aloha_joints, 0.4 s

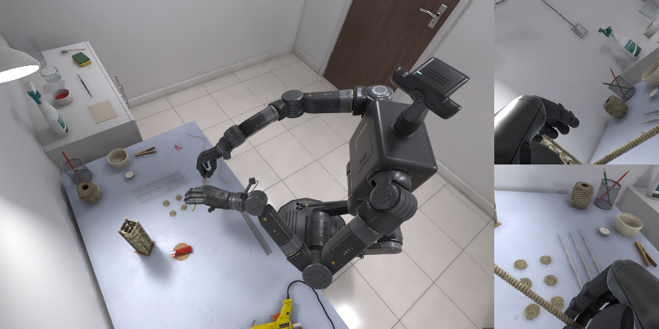R joints 75 3 -80 56 -128 49 -120, 639 96 124, -3 35 -94, 100 9 0, 2, tips 15 37 124, 20 54 126, 4 54 125, -12 53 121, -28 51 109. L joints 31 33 -25 106 2 -53 27, 616 256 198, 60 14 -78, -80 15 -58, 87, tips 15 6 124, 21 -96 126, 4 -96 125, -13 -97 122, -28 -95 107. Torso joints 287. Camera 444 640 1064, 3 -56 -83, -98 -18 9
[0.539, 0.584, -0.434, 1.853, 0.037, -0.919, 0.476, 0.90, 0.015, 0.006, 0.124, 0.021, -0.096, 0.126, 0.004, -0.096, 0.125, -0.013, -0.097, 0.122, -0.028, -0.095, 0.107, 1.312, 0.054, -1.391, 0.969, -2.233, 0.861, -2.088, 0.03, 0.015, 0.037, 0.124, 0.020, 0.054, 0.126, 0.004, 0.054, 0.125, -0.012, 0.053, 0.121, -0.028, 0.051, 0.109, 0.287]

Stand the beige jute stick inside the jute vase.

[0.543, 0.576, -0.442, 1.820, 0.027, -0.897, 0.470, 0.53, 0.015, -0.015, 0.124, 0.021, -0.080, 0.125, 0.004, -0.077, 0.125, -0.013, -0.079, 0.122, -0.027, -0.080, 0.109, 1.312, 0.054, -1.391, 0.970, -2.233, 0.861, -2.088, 0.00, 0.014, 0.050, 0.119, 0.020, 0.044, 0.122, 0.004, 0.053, 0.124, -0.012, 0.051, 0.120, -0.028, 0.051, 0.109, 0.287]
